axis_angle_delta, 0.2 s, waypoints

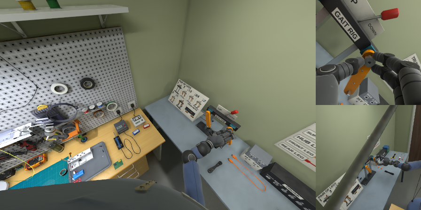R 649 -324 273, 76 -65 -6, -37 -51 78, 15, tips 0 -20 176, 15 18 177, -15 17 177. Base. Camera 129 22 959, 65 22 -73, 32 -95 0

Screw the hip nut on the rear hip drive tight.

position: 0.0 0.1 0.1; rotation: 0.76 -0.65 -0.04 22.7; gripper: 0.0; thumb: 0.0 1.1 -0.5; index: 0.0 -0.5 -0.2; middle: 0.0 -0.5 -0.2
base: 0.0 0.0 0.0
